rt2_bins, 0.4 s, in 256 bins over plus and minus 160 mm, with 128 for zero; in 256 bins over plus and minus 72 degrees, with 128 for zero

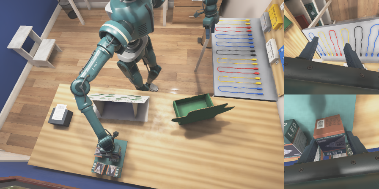R 291 -745 45, 13 -27 -95, 91 42 0, 68. L 468 201 255, 32 -16 -93, 11 99 -13, 62. Base. Camera 552 -628 1035, -30 29 -91, 85 51 -11

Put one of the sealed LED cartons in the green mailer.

0 128 128 127 128 128 128 150 128 128 128 128 128 128 112 128 128 128
